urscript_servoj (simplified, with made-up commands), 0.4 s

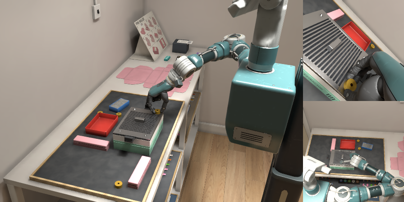R joints 83 70 -92 137 52 -64 58, 430 -150 111, -1 -1 -100, 95 30 -2, 18, tips 16 29 124, 24 62 126, 6 62 125, -10 40 60, -21 40 54. Torso joints 653. Base. Camera 21 855 743, 35 -81 -48, -91 -41 2
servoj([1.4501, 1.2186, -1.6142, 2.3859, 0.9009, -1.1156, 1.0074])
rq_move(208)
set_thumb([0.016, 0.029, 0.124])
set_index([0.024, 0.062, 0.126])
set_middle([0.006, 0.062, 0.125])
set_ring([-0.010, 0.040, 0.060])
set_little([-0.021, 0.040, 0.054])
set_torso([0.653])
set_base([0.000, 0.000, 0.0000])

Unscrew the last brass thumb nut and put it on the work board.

servoj([1.4726, 1.2681, -1.6117, 2.2008, 1.5010, -0.8445, -0.0526])
rq_move(247)
set_thumb([0.015, 0.046, 0.119])
set_index([0.022, 0.051, 0.123])
set_middle([0.005, 0.055, 0.122])
set_ring([-0.010, 0.041, 0.057])
set_little([-0.021, 0.041, 0.052])
set_base([0.000, 0.000, -0.0002])
